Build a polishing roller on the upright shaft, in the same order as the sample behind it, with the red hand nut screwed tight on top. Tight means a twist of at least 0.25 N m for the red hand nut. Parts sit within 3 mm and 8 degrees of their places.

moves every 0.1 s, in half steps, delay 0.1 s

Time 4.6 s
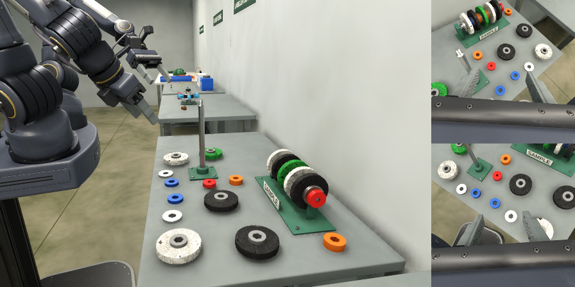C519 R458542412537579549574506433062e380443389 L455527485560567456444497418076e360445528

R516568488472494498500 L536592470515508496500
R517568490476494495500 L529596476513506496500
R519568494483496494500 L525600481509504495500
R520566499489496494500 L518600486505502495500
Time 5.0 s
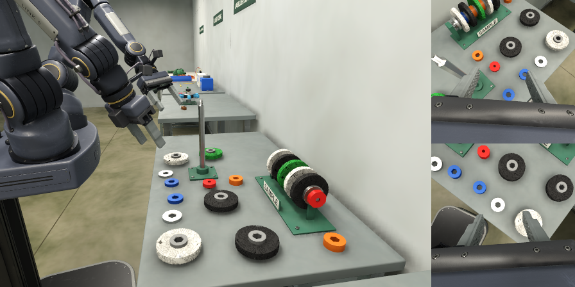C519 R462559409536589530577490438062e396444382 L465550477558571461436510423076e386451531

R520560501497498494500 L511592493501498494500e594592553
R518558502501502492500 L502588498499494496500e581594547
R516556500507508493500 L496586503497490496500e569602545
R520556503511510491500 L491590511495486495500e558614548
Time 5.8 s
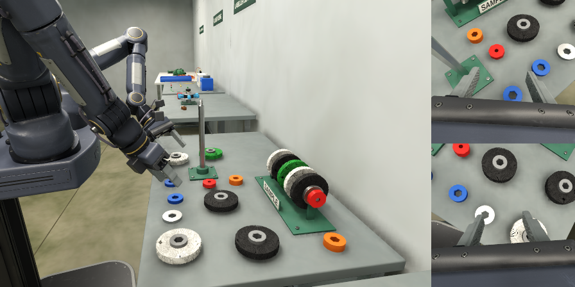C519 R472585410549582531569486429062e428473349 L465589479568567468450510414076e418496553

R519530480515530490500 L466552542490464499500
R518526474515532490500 L464546542492464501500
R516522470513532490500 L469536540494468501500
R515522466511532491500 L471526535496472501500
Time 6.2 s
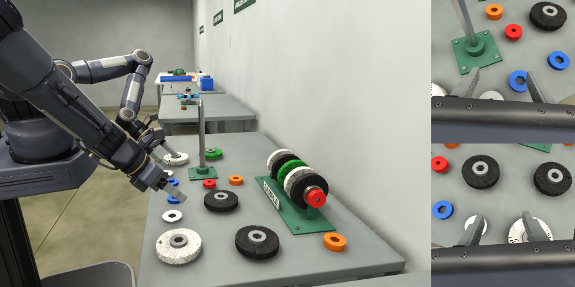C519 R476591406560575529553490416062e426494335 L460600486574565480470504405076e418516560

R511520461509532493500 L476518529496476501500
R509518461509532495500 L481514522498482502500
R505516462507528495500 L486510514498488502500
R502514466505524495500
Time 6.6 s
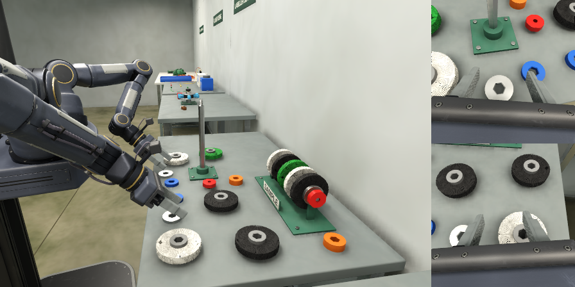C519 R479596398570569519531495405062e420508328 L454606493576565493490500401076e415526563

R500510470504522497500 L496500501
R497508473504520499500
R497508475502516498500
R497506477502514498500
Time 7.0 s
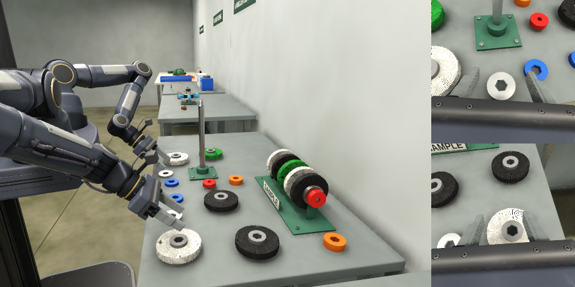C519 R480599391574566509513499401062e415516325 L453607494575566495493500400076e415527563

R498504484502510498500
hold
R498500500
hold
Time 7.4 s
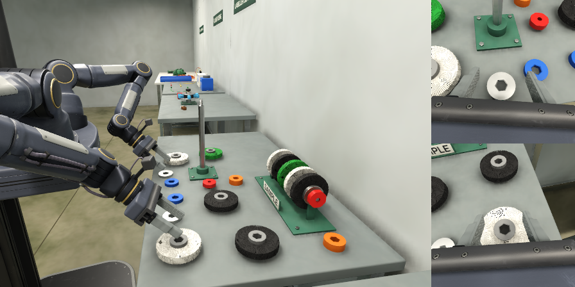C519 R480601387576565503504500400062e413518324 L453607494575566495493500400076e415527563

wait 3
R496496501 L498498502
hold
hold
L498500500
L498512500500506500500
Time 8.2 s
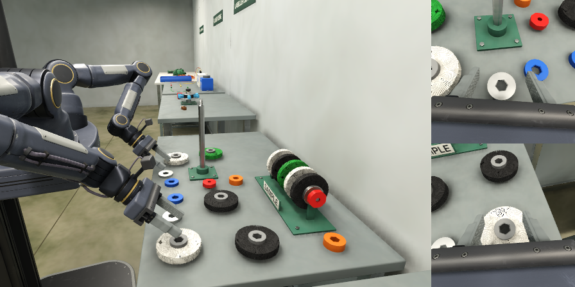C519 R480601387575565503504500400062e413518324 L453607494575566495493500400076e415527563

L498524500500512500500
L498530500500514500500
L498532500500512500500
L498532500500508500500e500514500
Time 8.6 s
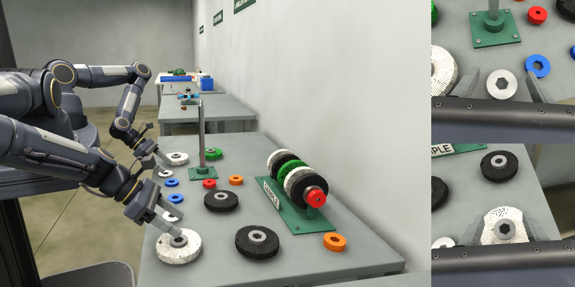C519 R480601387575566503504500400062e413518324 L453611494575566490487500401076e413528564

L498526502
L498516500
hold
hold
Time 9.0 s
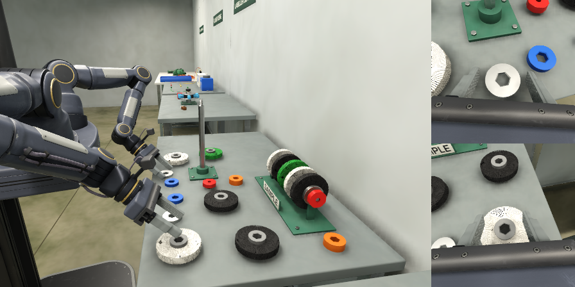C519 R480601387575566503504500400062e413518324 L453617494574566487483500401076e413532564

L498498502500500500460
L498498502500500500460
L498498500500500500460
hold
L498498500500500500460
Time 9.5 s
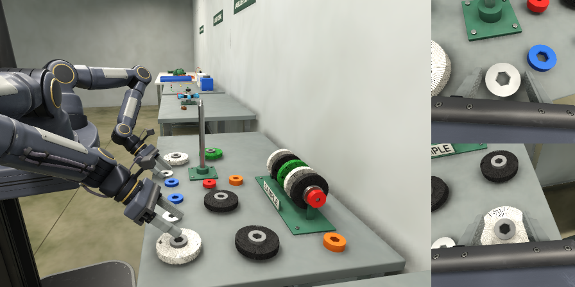C519 R480601387575566503504500400062e413518324 L453617494574566487483500401061e413531564

L498500502500500498490
L500494502500500498490
L500474500500500500490
L500446500
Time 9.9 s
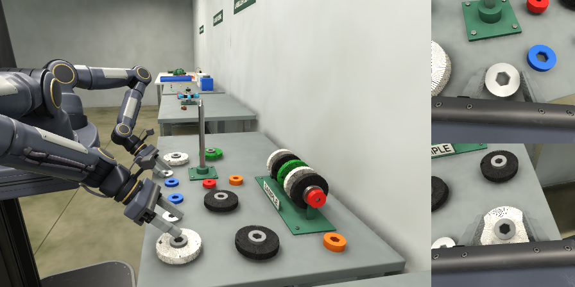C519 R480601387575566503504500400062e413518324 L453617494574566487483500401055e413532564

L502420500500496500500
R498498502 L506402501500490500500
L510394503500486500500e502400482
L511394506500484498500
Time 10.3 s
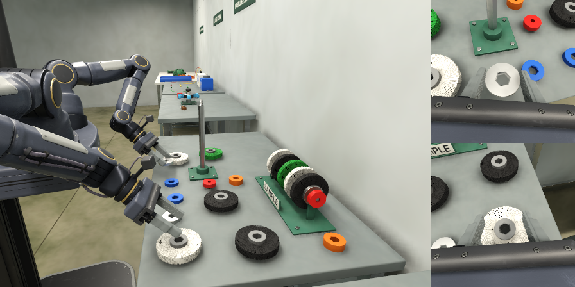C519 R480601387576565503504500400062e413518324 L454601494574566490487500401055e413517564

L512396504500482498500
L512392504500482500500
L514394504500482500500
L511396506500482500500
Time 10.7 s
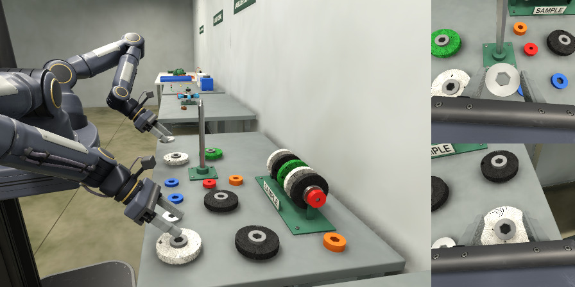C519 R480601387576565503504500400062e413518324 L457578495575566499499500400055e411494559

L511396506500482500500
L513396506500482500500
L522398505500482500500
L531402506500480500500
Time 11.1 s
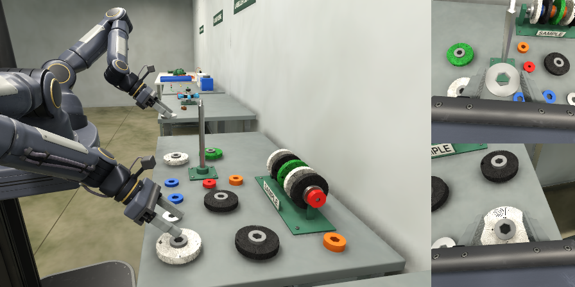C519 R480601387576565503504500400062e413518324 L460556496575566510513500401055e399472552

L552418507500478500500e489472474
L572440507500476500500e529502480
L590468508500476500500
L592494508500480498500
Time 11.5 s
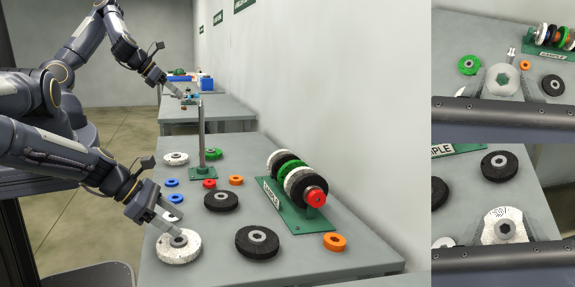C519 R480601387576565503504500400062e413518324 L471538497572566521528500404055e396464546

L578506506500484498500
L556510505500490498500
L526506503500496498500
L506502503
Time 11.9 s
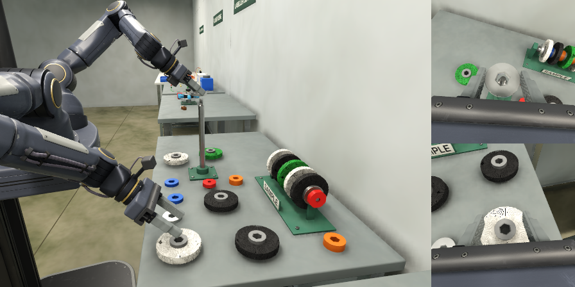C519 R480601387575566503504500400062e413518324 L487538498569566530539500408055e408470541

hold
hold
L496516501
L494534501
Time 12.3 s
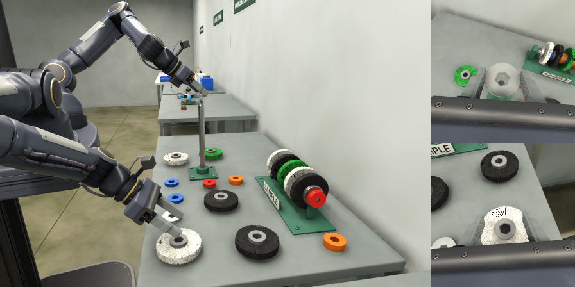C519 R480601387575566503504500400062e413518324 L490539498569566530540500409055e409471541

L494544501
L496546501
L496552499e526532503
L498560502
